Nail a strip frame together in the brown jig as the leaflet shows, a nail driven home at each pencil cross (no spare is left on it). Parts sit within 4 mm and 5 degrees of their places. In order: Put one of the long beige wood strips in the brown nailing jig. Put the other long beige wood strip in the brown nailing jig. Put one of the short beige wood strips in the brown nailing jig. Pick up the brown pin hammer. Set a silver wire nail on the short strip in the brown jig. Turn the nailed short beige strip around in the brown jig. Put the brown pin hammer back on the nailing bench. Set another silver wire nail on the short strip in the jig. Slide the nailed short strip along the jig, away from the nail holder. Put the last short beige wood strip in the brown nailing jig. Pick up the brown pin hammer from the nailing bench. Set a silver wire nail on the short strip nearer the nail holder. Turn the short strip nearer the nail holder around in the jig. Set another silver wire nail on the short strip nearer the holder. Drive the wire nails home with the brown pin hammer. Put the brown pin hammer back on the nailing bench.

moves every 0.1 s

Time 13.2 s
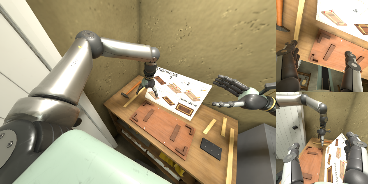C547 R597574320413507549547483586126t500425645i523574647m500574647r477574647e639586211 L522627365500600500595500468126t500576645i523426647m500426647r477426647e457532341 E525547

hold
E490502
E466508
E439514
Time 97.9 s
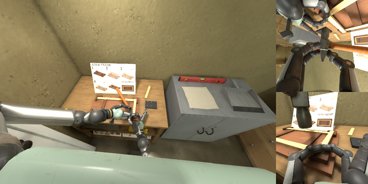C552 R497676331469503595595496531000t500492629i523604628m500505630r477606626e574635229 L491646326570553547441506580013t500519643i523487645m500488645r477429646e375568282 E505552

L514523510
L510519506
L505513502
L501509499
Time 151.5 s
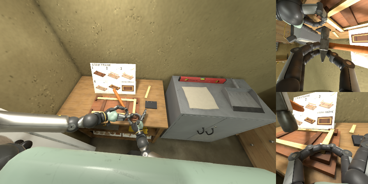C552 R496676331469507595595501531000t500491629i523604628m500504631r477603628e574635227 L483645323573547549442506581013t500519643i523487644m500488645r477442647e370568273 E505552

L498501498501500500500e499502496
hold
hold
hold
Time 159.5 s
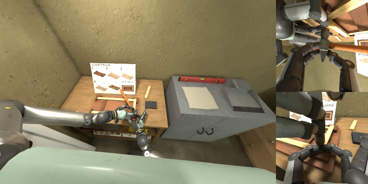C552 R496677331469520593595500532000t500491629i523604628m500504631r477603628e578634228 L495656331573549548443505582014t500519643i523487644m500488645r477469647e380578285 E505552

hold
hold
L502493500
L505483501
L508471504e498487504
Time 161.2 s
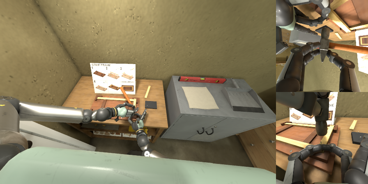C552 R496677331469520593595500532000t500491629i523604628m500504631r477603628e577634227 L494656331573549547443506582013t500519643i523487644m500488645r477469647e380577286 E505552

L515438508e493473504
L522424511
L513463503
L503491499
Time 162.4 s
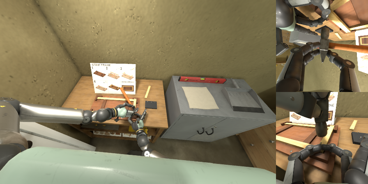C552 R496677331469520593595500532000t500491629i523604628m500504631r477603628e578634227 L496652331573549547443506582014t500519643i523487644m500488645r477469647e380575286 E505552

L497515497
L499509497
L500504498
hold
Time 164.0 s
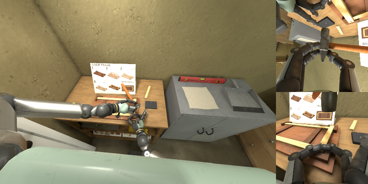C552 R496677331469520593595500532000t500491629i523604628m500504631r477603628e578634227 L500638333573549548443505582014t500519643i523487644m500488645r477469647e379570287 E505552

L506480502
L503489500
hold
hold
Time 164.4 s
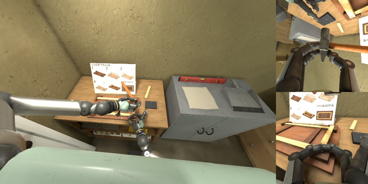C552 R496677331469520593595500532000t500491629i523604628m500504631r477603628e578634227 L501634334573549548443505582014t500519643i523487644m500488645r477469647e379568288 E505552

L501499499
Rt500501500i500498502m500503500r500499501
Rt500497500m500506500
Rt500492500m500510499
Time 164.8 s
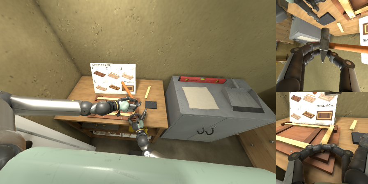C552 R496677331469520593595500532000t500490629i523603629m500508631r477603629e578634227 L501634334573549548443505582014t500519643i523487644m500488645r477469647e379568288 E505552

Rt500491501m500509500
Rt500493500m500507500
hold
hold
hold
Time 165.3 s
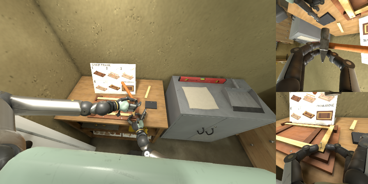C552 R496677331469520593595500532016t500482629i523602629m500516631r477602629e578634227 L501634334573549548443505582014t500519643i523487644m500488645r477469647e379568288 E505552

hold
hold
R502499493e504500500
R504499488
R506497483
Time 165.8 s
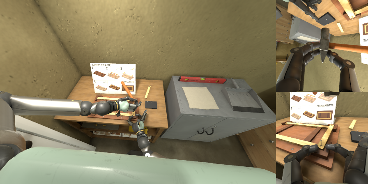C552 R497677328469520593595500532016t500482629i523602629m500516631r477602629e579634226 L501634334573549548443505582014t500519643i523487644m500488645r477469647e379568287 E505552

R507496480
R508495478
R507495479
R505496486
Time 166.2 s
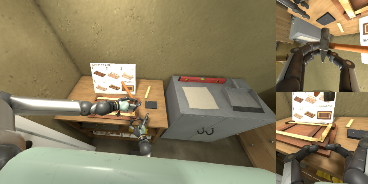C552 R500675320469520593595500532016t500482629i523602629m500516631r477602629e583633221 L501634334573549548443505582014t500519643i523487644m500488645r477469647e379568288 E505552

hold
hold
hold
hold
L500498498
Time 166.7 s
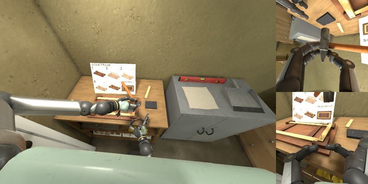C552 R500675319469520593595500532016t500482629i523602629m500516631r477602629e584633220 L501634334573549548443505582014t500519643i523487644m500488645r477469647e379568288 E505552

L500498497501499500500
L500499498
hold
hold
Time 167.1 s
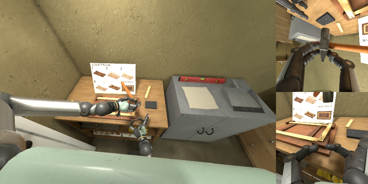C552 R500675319469520593595500532016t500482629i523602629m500516631r477602629e584633220 L500634334573549548442505581014t500519643i523487644m500488645r477469647e378568287 E505552

hold
L486555490e505523496
L472604482e512546492
L486546488e504520495
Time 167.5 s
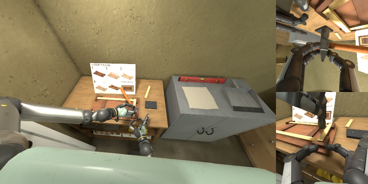C552 R500675319469520593595500532016t500482629i523602629m500516631r477602629e583633220 L495657331573549548442505582013t500519643i523487644m500488645r477469647e380577286 E505552

L516437508e493473505
L515451507
L491544491
L483566486500500501500
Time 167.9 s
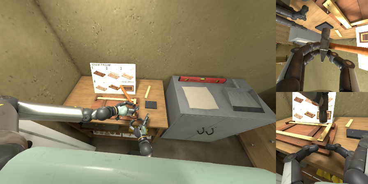C552 R500675319469520593595500532016t500482629i523602629m500516631r477602629e583633220 L496652332572549548442505581014t500519643i523488644m500488645r477469647e379576286 E505552

L504476501e498488503
L516434508
L503498500
L483573486e510533495
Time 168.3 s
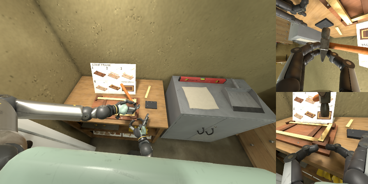C552 R500675319469520593595500532016t500482629i523602629m500516631r477602629e584633220 L497647333572549549442505581013t500519643i523488644m500488645r477469647e379574286 E505552

L494520494e503508499
L516431509e492468506
L512465506e497486504
L487558489e508526496
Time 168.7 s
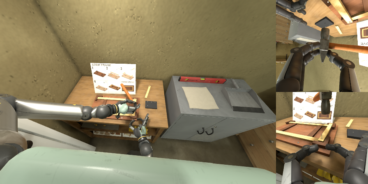C552 R500675319469520593595500532016t500482629i523602629m500516631r477602629e584633220 L498644333572548549442504581014t500519643i523488644m500488645r477469647e379572287 E505552

L486553488
L511453505
L520425510e493466508
L514452506
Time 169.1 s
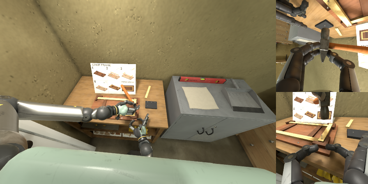C552 R500675319469520593595500532016t500482629i523602629m500516631r477602629e584633220 L499641333572549549442505581014t500519643i523488644m500488645r477469647e379571287 E505552

L505486500
hold
hold
hold
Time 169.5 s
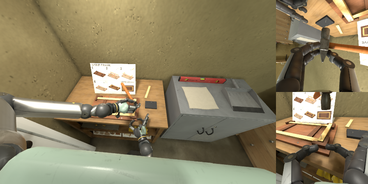C552 R500675319469520593595500532016t500482629i523602629m500516631r477602629e584633220 L499638333572549549442505581014t500519643i523487644m500488645r477469647e379569287 E505552

R507491498 L491495499499502504500
R515482498 L479492500496503508500
R521476498499500500500e526493500 L466490501495502512500
R524473498498500499500 L457491500494501516500
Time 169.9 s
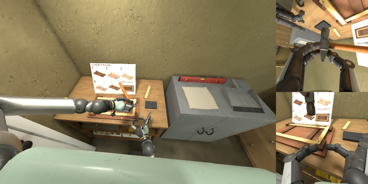C552 R505669319469521593595500531016t500482629i523602629m500516631r477602629e591631219 L491636333568558544444503583014t500519643i523487644m500488645r477469647e374562283 E505552

R527472499496499497500 L452494501495499518500
R530473500494499495500 L449498503495497518500
R533472501493499493500 L447501504495495518500
R533473500492499493500 L447504505496494518500e495485491
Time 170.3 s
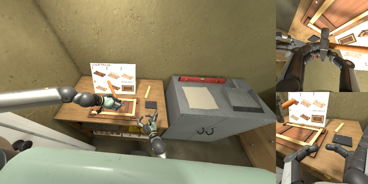C552 R518657319470531590594496533016t500482629i523602629m500516631r477602629e605625219 L468636335549577541441495581014t500519643i523487644m500488645r477469647e368553275 E505552

R533473500491499493500e534480507 L448507506496494518500e498488497
R533473500491499493500e534476509 L447509507495494519500
R527477501494499494500e527479508 L448511507495495518500
R520484500495499496500 L448513508494497518500
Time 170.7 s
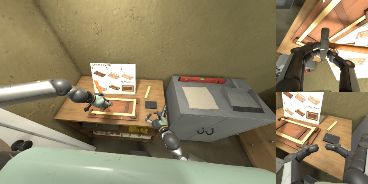C552 R531647319472544585593490536016t500482629i523602629m500516631r477602629e618616222 L445640338525589538437485577014t500519643i523488644m500488645r477469647e367550273 E505552

R510491500 L449514508493499517500
R503497499 L450515510493500517500
L450516510492502517500
L452516510491505517500e511497521
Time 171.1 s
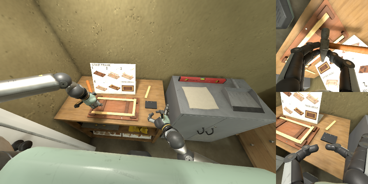C552 R533644319472546584593490536016t500482629i523602629m500516631r477602629e621614222 L423647342503596528442479579014t500519643i523488644m500488645r477469647e369549277 E505552

L454517511491507516500e512497523
L457516512492508515500e513498522
R501499499 L459516511492509515500
L459516511492510515500
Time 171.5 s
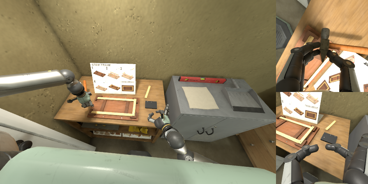C552 R533644319472546584593490536016t500482629i523602629m500516631r477602629e621614222 L404655347484598515456479588014t500519643i523488644m500488645r477469647e375548286 E505552

L460517512493512514500
L462516513494512513500
L461517514494513513500e516513518
L461517516494513512500e515516516
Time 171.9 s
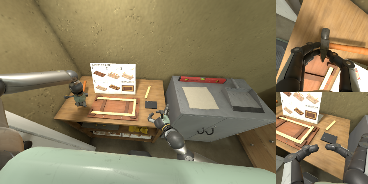C552 R533644319472546584593490536016t500482629i523602629m500516631r477602629e621614222 L386663353468594509477483596014t500519643i523488644m500488645r477469647e381552294 E505552

L460518518495513511500
L458518520496512510500e517520516
L459517522497510508500e517522514
L466516521498507506500
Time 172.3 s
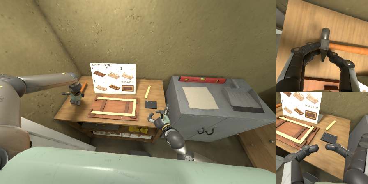C552 R533644319472546584593490536016t500482629i523602629m500516631r477602629e621614222 L368672361457590508495489599014t500519643i523488644m500488645r477469647e387560299 E505552

L478516515500504504500
L491516507
L499515501
L500513499
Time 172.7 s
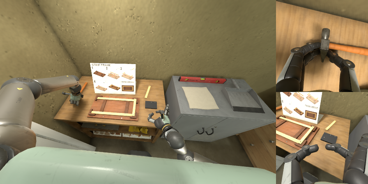C552 R533644319472546584593490536016t500482629i523602629m500516631r477602629e621614222 L361680366454589508499490600014t500519643i523488644m500488645r477469647e393567303 E505552

L501509499
L502510499r500499502
L502510500r500499502
Lr500500502
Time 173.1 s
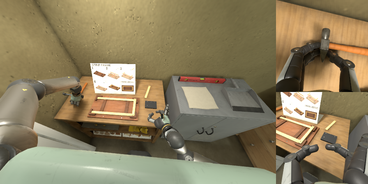C552 R533645320472546584593490536016t500482629i523602629m500516631r477602629e620614223 L360681366454589508499491600014t500519643i523488644m500488645r477472644e394569305 E505552

hold
Lr500501502
Lr500502502
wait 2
R498500501
hold
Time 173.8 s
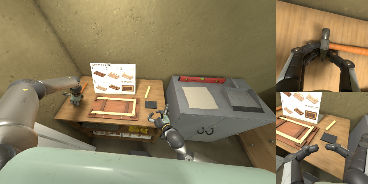C552 R533645320472546584593490536016t500482629i523602629m500516631r477602629e620614224 L360681366454589507499492600014t500519643i523488644m500488645r477472644e394569305 E505552

hold
hold
R499499500 L503502502502499503500
L503497502501498505500
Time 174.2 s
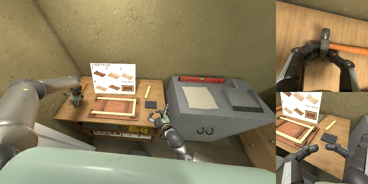C552 R533644320472546584593490536016t500482629i523602629m500516631r477602629e621614223 L361680366453588506499492600014t500519643i523488644m500488645r477471645e395569305 E505552

L503492502501498505500r500497502
L502489501501498505500r500497502
L501490498501498504500
hold
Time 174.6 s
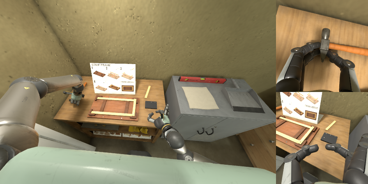C552 R533644319472546584593490536016t500482629i523602629m500516631r477602629e621614222 L361678366448585505497492600014t500519643i523488644m500488645r477469647e397568305 E505552

L501496498
Lr500500499
L501498500r500491499
Lr500487501
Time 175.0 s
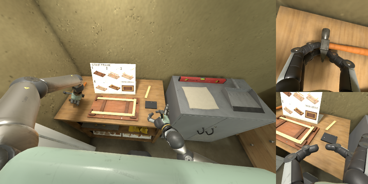C552 R533644319472546584593490536016t500482629i523602629m500516631r477602629e621614222 L361678366448585505497492600014t500519643i523488644m500488645r477465647e397568305 E505552

L501498499r500487501
Lr500487500
Lr500487499
Lr500487499
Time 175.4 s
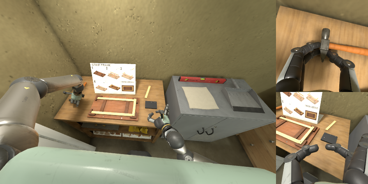C552 R533644319472546584593490536016t500482629i523602629m500516631r477602629e621614222 L361678366448585505497492600014t500519643i523488644m500488645r477449647e397568305 E505552

Lr500487498
Lr500487497
Lr500487497
Lr500487496
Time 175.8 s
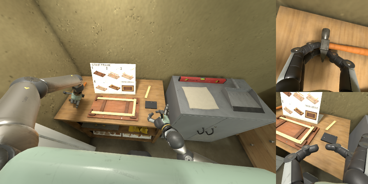C552 R533644319472546584593490536016t500482629i523602629m500516631r477602629e621614222 L361678366448585505497492600014t500519643i523488644m500488645r477434645e397568305 E505552

Lr500487496
hold
hold
L501505499500500503500
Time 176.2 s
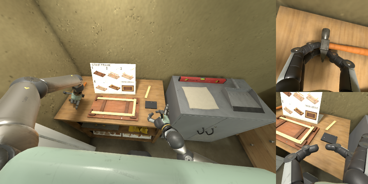C552 R533644319472546584593490536016t500482629i523602629m500516631r477602629e621614222 L361678366448585505497492600014t500519643i523488644m500488645r477423641e397568305 E505552

L502512499501500504500
L502513499501500504500
L501509498
L501509497r500494498
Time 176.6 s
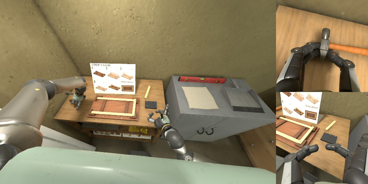C552 R532645320472546584593490536016t500482629i523602629m500516631r477602629e620614222 L360681367444583504497493600013t500519643i523488644m500488645r477422640e401572308 E505552

Lr500494498
Lr500494498
hold
L501506496
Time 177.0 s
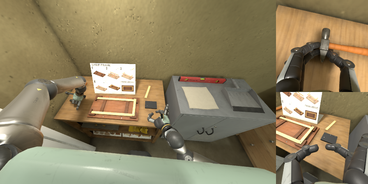C552 R533645320472546584593490536016t500482629i523602629m500516631r477602629e620614222 L361681367444583503497494600013t500519643i523488645m500488645r477420639e402573308 E505552

L501500496r500496499
L501493496
L499491498r500498500
Lr500497500
